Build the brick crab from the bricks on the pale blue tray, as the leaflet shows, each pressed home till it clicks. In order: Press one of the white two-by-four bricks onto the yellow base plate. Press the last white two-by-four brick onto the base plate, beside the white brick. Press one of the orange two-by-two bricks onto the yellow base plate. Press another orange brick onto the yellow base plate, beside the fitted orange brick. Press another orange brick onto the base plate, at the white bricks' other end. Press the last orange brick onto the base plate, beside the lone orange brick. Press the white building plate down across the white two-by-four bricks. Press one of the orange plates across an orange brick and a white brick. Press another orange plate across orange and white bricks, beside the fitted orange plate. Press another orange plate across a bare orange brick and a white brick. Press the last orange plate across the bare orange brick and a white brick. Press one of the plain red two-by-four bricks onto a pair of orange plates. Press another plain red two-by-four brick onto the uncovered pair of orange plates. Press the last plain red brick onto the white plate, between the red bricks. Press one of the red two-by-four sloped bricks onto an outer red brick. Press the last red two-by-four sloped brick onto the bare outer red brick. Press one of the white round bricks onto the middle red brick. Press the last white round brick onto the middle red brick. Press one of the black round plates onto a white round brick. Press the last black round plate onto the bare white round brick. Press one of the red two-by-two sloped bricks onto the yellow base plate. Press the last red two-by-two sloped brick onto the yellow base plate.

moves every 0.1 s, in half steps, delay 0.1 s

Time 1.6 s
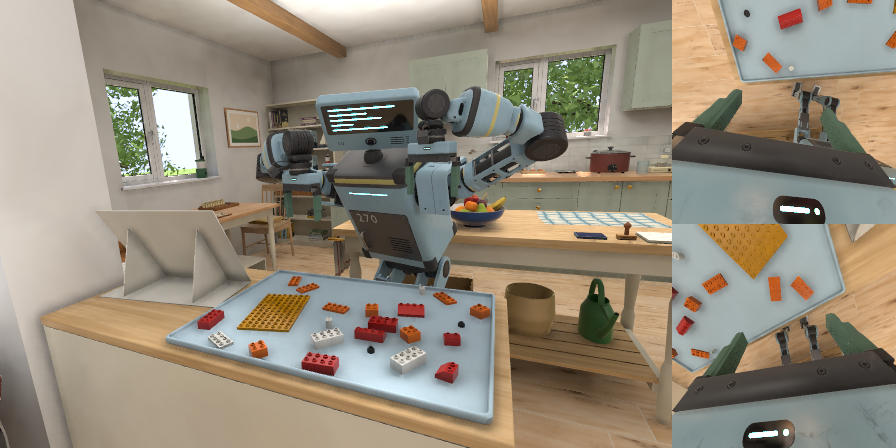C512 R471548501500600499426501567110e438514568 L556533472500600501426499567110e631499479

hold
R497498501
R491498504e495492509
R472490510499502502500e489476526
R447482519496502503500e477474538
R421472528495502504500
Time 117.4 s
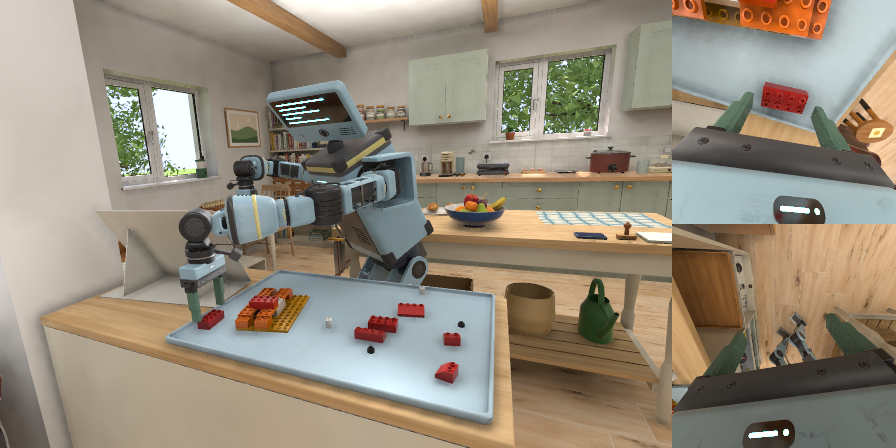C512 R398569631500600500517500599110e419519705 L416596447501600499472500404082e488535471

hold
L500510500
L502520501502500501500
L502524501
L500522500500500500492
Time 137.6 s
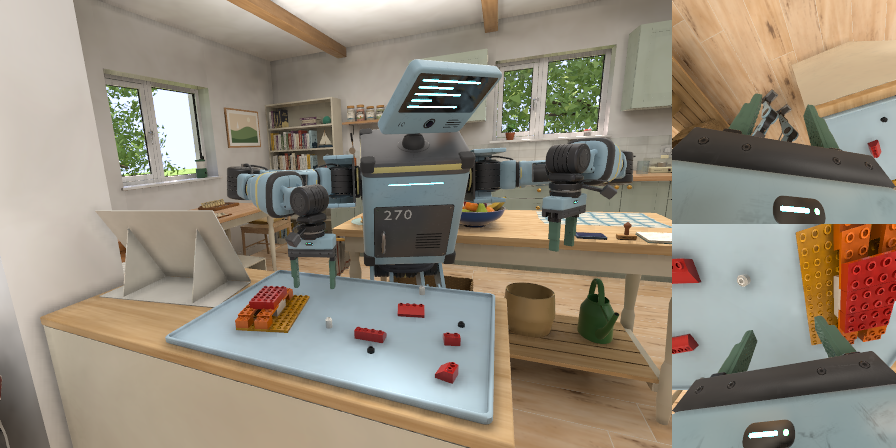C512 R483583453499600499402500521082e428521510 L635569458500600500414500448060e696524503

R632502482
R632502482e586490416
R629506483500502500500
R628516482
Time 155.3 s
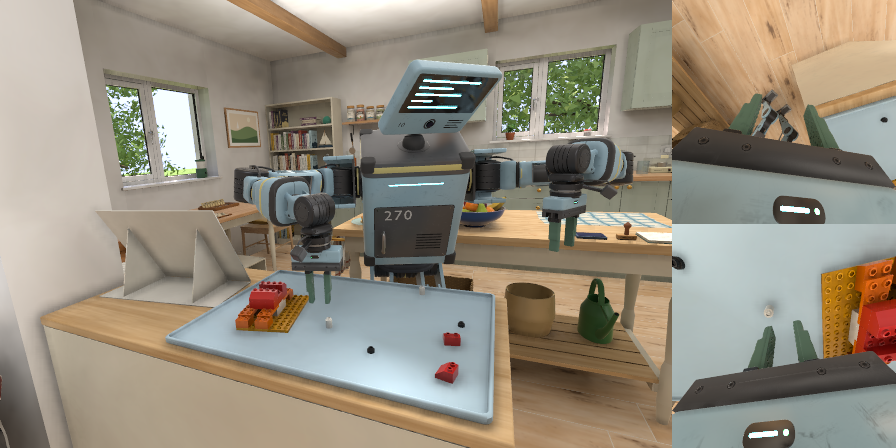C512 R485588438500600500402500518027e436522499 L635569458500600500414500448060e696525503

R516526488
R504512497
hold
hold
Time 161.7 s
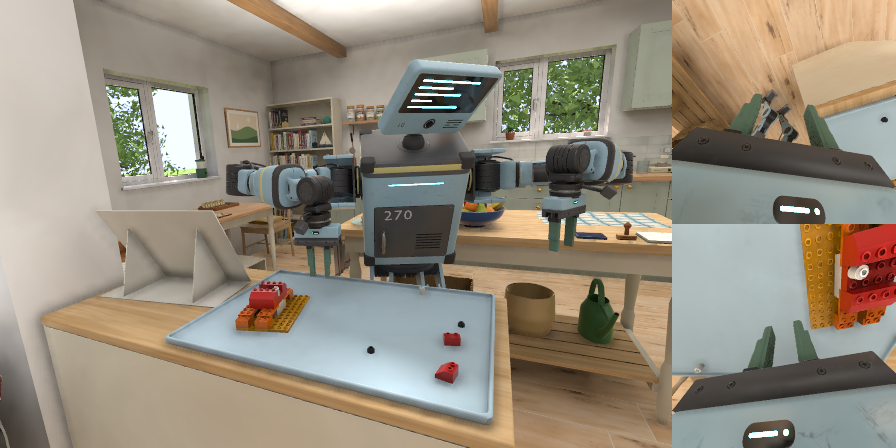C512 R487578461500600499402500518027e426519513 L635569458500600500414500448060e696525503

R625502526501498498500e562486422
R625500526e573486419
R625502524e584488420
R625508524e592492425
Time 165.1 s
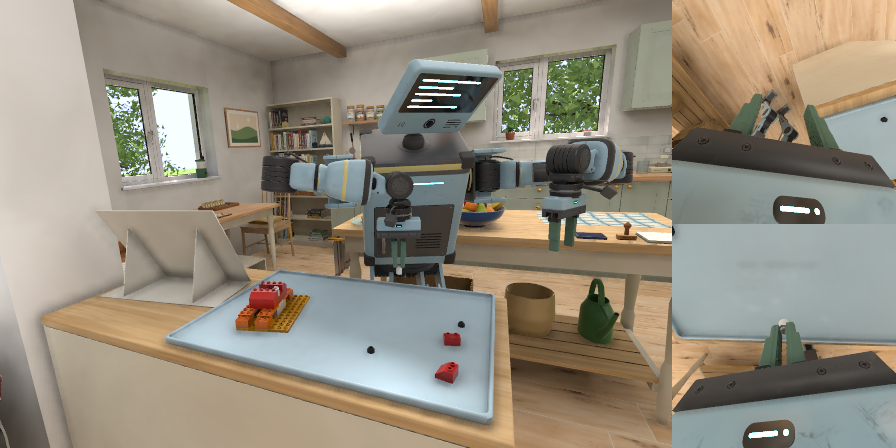C512 R533578472501600499401501517008e460515481 L635569458500600500414500448060e696525503

R378478482e402498577
R378494482
R377502480
R377502480
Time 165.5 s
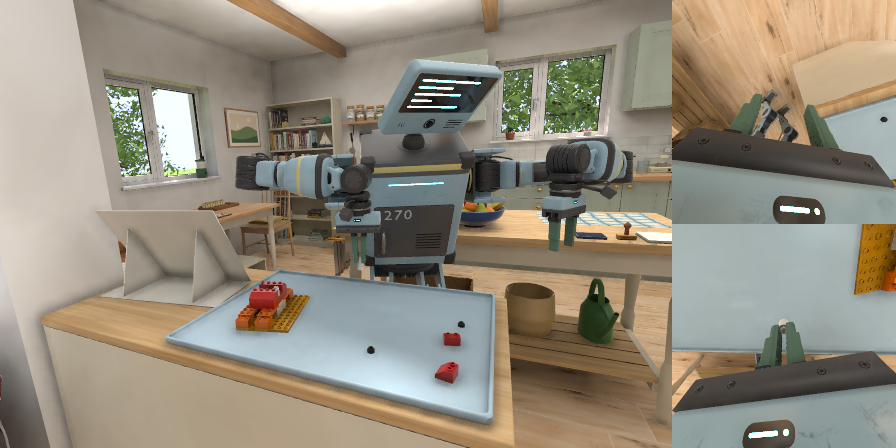C512 R507573467501600500402501518008e438514498 L635569458500600500414500448060e696524504

R379500481499502502500
R379500481e452514577
R379502481e462510571
R382502482e469512563
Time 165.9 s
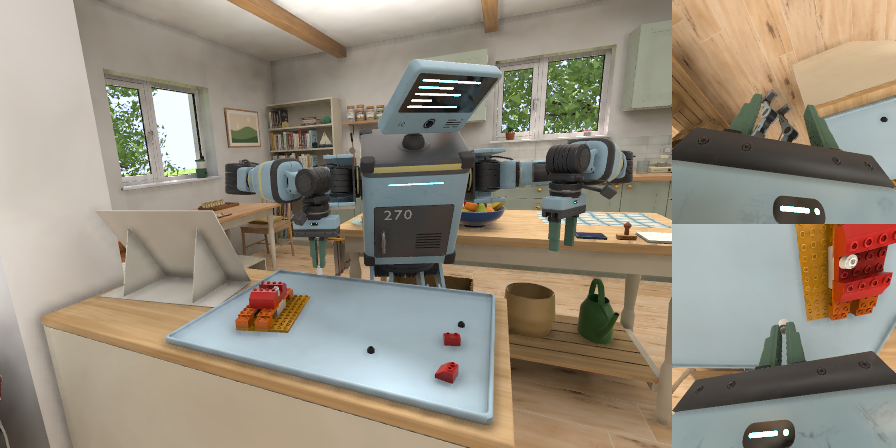C512 R480573463500600499402500519008e425519515 L635569458500600500414500448060e696524504

R396506483
R414512486
R446514491
R473510495
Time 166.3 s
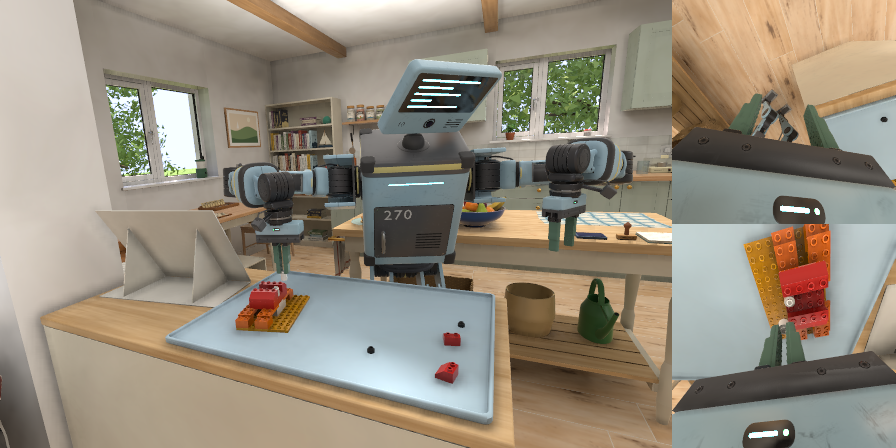C512 R458575460500600499402500519008e420522526 L635569458500600500414500448060e696524504

R490504497
hold
hold
R501504498
R499508497498500499500
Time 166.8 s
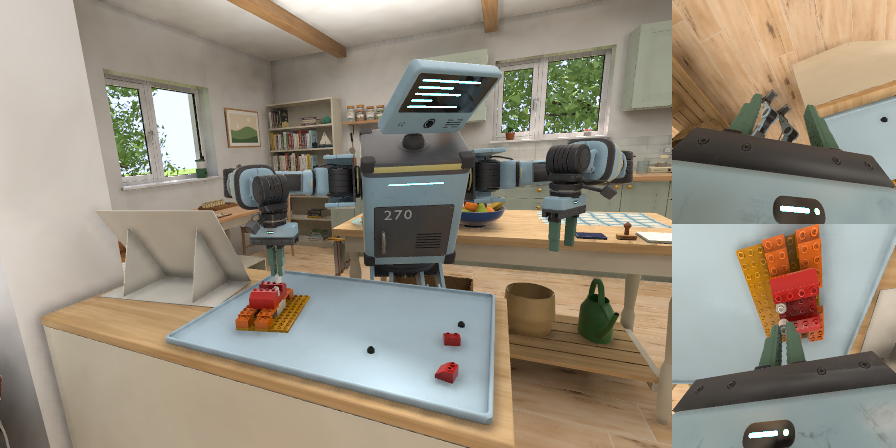C512 R456576460499600499402500519008e420523528 L635569458500600500414500448060e696524504

R497508496
R497508496
R500508496
R501508498
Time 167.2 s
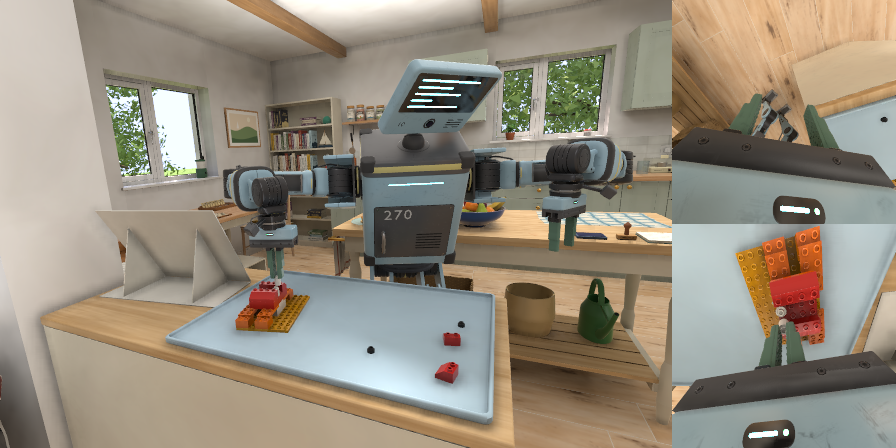C512 R456578459500600498402500519008e419523528 L635569458500600500414500448060e696524504

R500508500
R500508500
hold
R500502500
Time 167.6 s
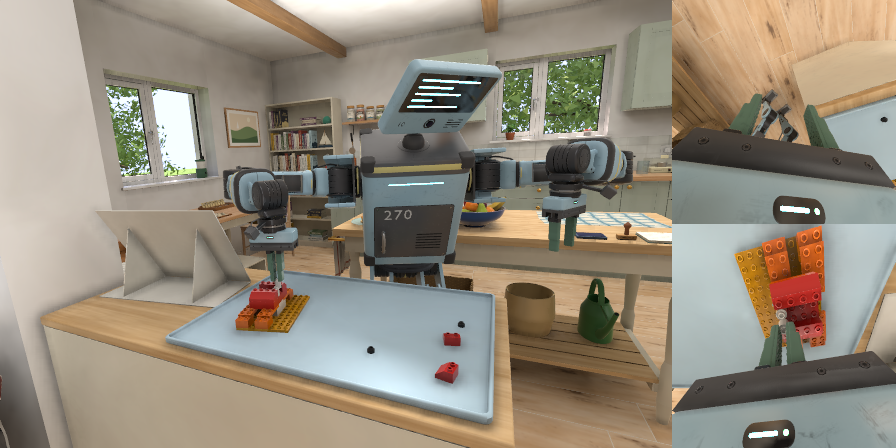C512 R456580459500600499402500519008e420524527 L635569458500600500414500448060e696524504

hold
hold
R500504500
R500510500
R500512500
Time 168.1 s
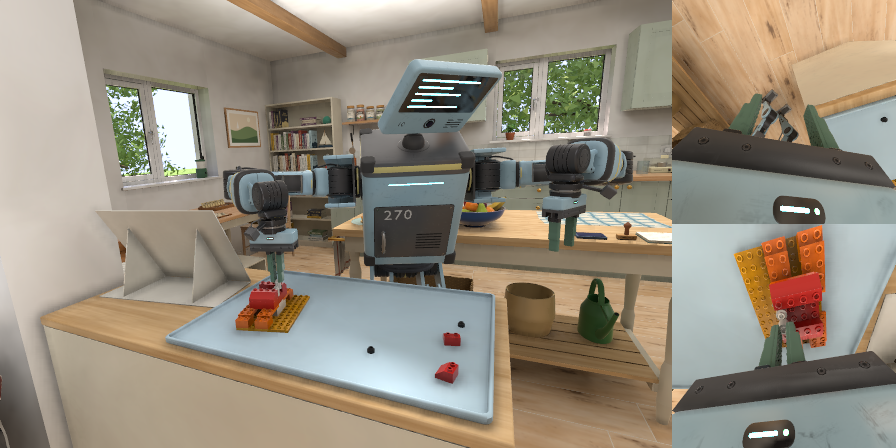C512 R456581459500600499402500519008e420524527 L635569458500600500414500448060e696524504

R500512500
R500514500
R500516500
R500514500
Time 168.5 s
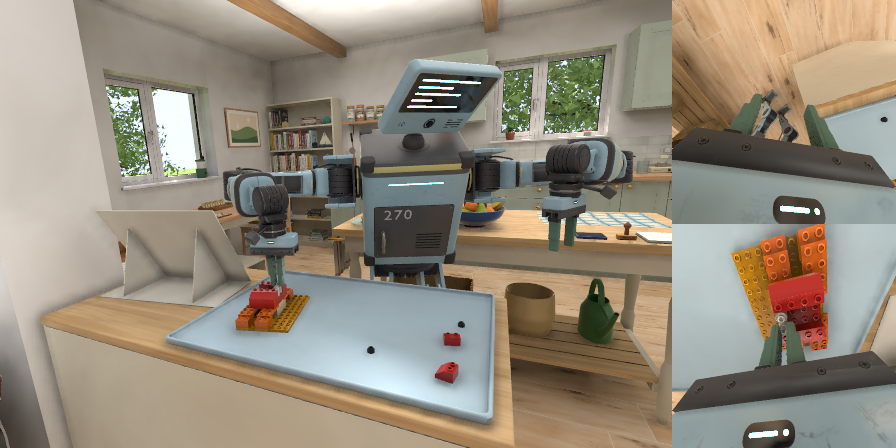C512 R456583459500600498402500519008e420524527 L635569458500600500414500448060e696524504

hold
hold
R500506500
R500500500
R500498500
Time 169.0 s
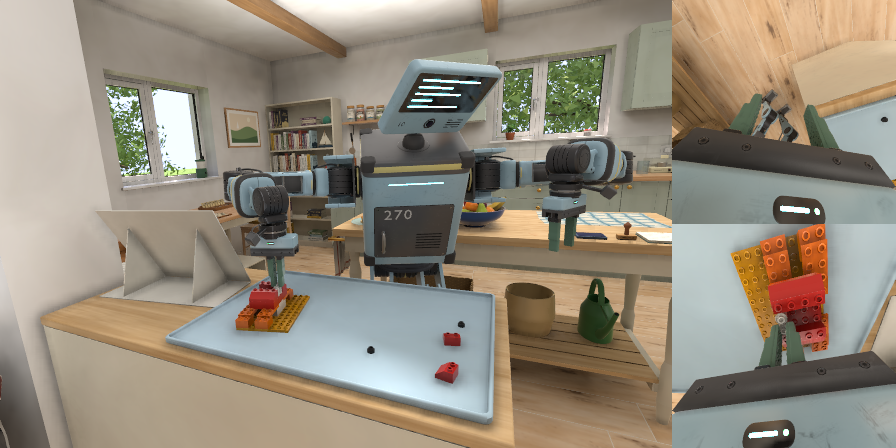C512 R456583458500600498402500519008e420525527 L635569459500600500414500448060e696524504

R500498500500500500514
R500498500500500500505
R500496500
R500490500
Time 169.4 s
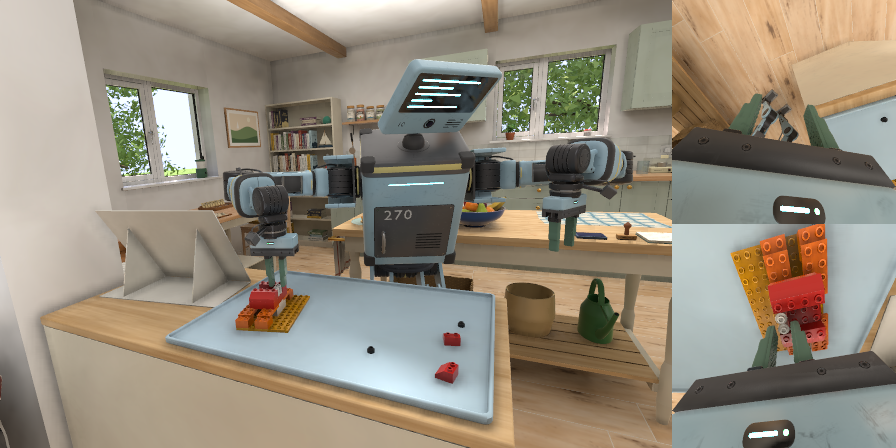C512 R456583459500600499402500519014e420525527 L635569458500600500414500448060e696524504

R504484497
R516480486
R531482471500500500514e514482462
R553490447
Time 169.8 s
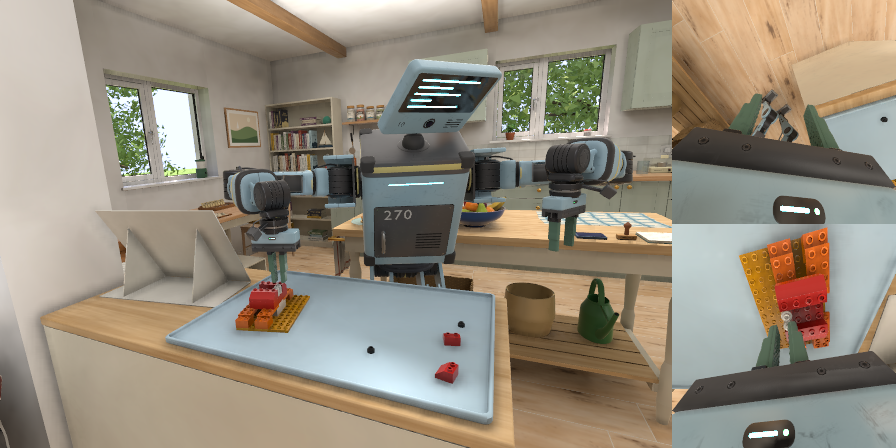C512 R458579457500600499402500519013e420524526 L635569459500600500414500448060e696524504

R576496425
R589500414500498500500
R594500410
R596500410
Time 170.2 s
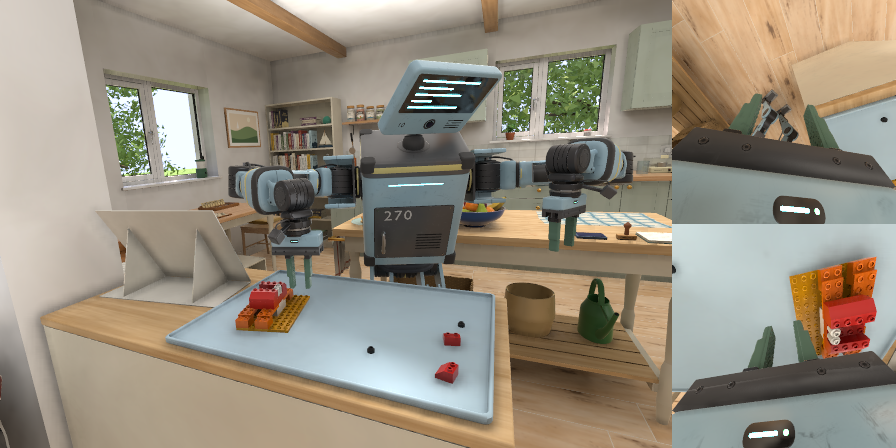C512 R475578440500600499402500518027e430520507 L635569458500600500414500448060e696525503

R596506410e593492407
R595524408
R594540410
R585556418500498500500
